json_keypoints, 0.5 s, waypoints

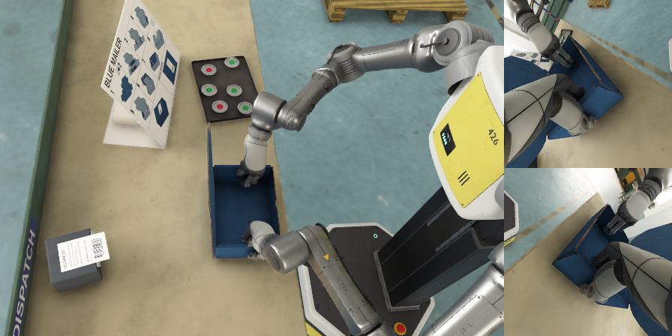R 555 -173 34, 31 -10 -94, 4 99 -10, 8, tips 16 37 133, 25 61 134, 7 61 134, -11 46 57. L 561 66 36, 32 8 -94, 0 100 9, 11, tips 16 -37 133, 25 -65 134, 7 -63 133, -12 -46 56. Base. Camera 725 492 1141, -15 -52 -84, -99 10 11
{"right": {"points": [517.9, -160.9, 147.4, 554.8, -187.2, 35.5, 556.0, -159.4, 32.8], "thumb": [16.4, 37.1, 133.4], "index": [24.8, 61.5, 134.1], "middle": [6.5, 61.1, 133.7], "ring": [-11.4, 46.1, 56.8]}, "left": {"points": [522.9, 55.8, 148.9, 560.9, 81.3, 36.9, 561.0, 50.6, 34.2], "thumb": [16.4, -37.2, 133.3], "index": [24.8, -65.4, 134.1], "middle": [6.6, -63.1, 133.1], "ring": [-11.6, -46.1, 56.2]}, "base": [0.0, 0.0, 0.000]}

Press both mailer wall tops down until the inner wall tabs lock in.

{"right": {"points": [519.7, -166.7, 137.7, 554.8, -187.3, 24.3, 555.6, -167.3, 22.8], "thumb": [20.6, 72.2, 117.1], "index": [22.8, 48.0, 128.5], "middle": [5.6, 47.7, 127.1], "ring": [-11.4, 46.1, 61.3]}, "left": {"points": [525.2, 61.9, 137.5, 560.5, 80.8, 23.9, 560.6, 60.9, 22.4], "thumb": [20.7, -71.4, 117.1], "index": [22.8, -52.0, 129.2], "middle": [5.6, -50.9, 127.1], "ring": [-11.1, -46.2, 60.6]}, "base": [0.2, 0.2, 0.000]}
